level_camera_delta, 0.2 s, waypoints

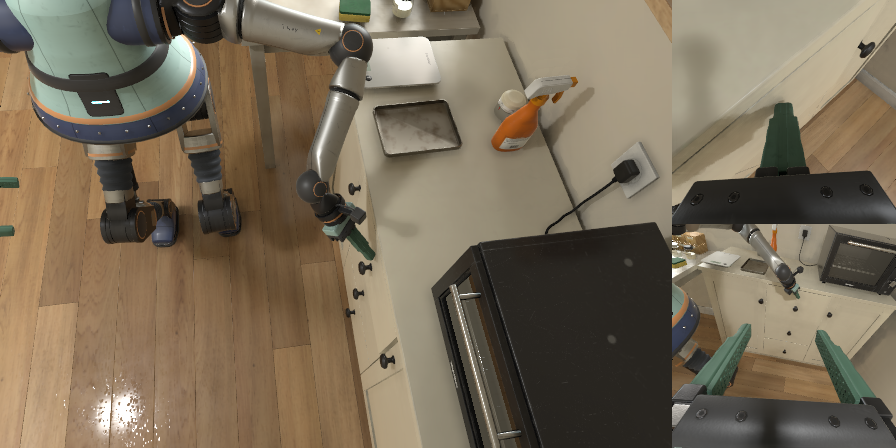R -477 652 320, 92 33 21, 24 -6 -97, 80. L 144 934 364, 60 73 -34, -49 0 -87, 0. Camera 1104, 7 90 42, 100 -7 0

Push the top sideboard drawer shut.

R500500500 L500500500
